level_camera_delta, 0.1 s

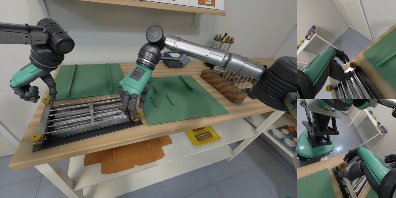R -10 288 299, 0 100 0, -54 1 -84, 33, tips 15 23 124, 24 71 125, 6 71 125, -10 41 65, -22 39 60. L -321 290 323, -1 100 0, 98 1 19, 34, tips 15 -22 124, 24 -71 125, 6 -71 125, -10 -40 66, -21 -40 59. Base. Head -22 25. Camera 1186, 6 63 77, 99 -10 0

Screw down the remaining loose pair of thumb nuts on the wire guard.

R500500500500500500500t500500500i500500500m500500500r500500500l500500500 L495500511500471500499t500500500i500500500m500501500r500500499l500500500 B500500500 E501500
